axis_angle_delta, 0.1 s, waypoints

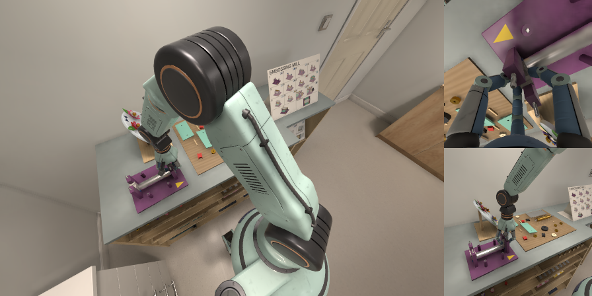R 430 227 71, 1 3 -100, 83 56 3, 22, tips 0 -14 147, 24 14 148, -13 6 147. Base. Camera 33 176 691, 50 -27 -82, -47 -88 0

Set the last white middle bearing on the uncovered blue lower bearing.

position: 0.0 0.0 0.0; rotation: -0.01 -0.19 0.98 0.5; gripper: 3.0; thumb: 0.0 -0.5 -0.1; index: 0.4 0.2 0.0; middle: -0.2 0.4 0.0
base: 0.0 0.0 0.0
